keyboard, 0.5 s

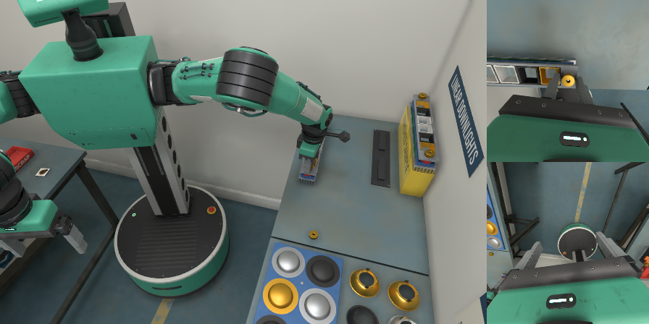R -400 518 291, 0 100 0, -100 0 -3, 110. L 173 762 703, 0 100 -1, -44 -1 -90, 34. Base. Camera 1633, -4 72 69, 100 6 0

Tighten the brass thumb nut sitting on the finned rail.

L> q62
